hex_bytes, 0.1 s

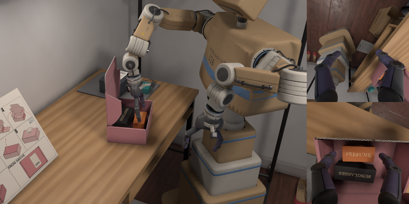R -27 826 1372, 20 98 -3, -11 0 -99, 111, tips 0 -64 146, 0 63 147. L 188 760 1036, -16 98 14, -99 -15 -8, 91, tips 0 54 146, 0 -53 147. Base. Camera 897, 2 49 87, 100 -3 0

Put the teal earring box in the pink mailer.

81972974D7FC7CE80E24B8008008008008008008057FE800800800800470800800800800800800800800800
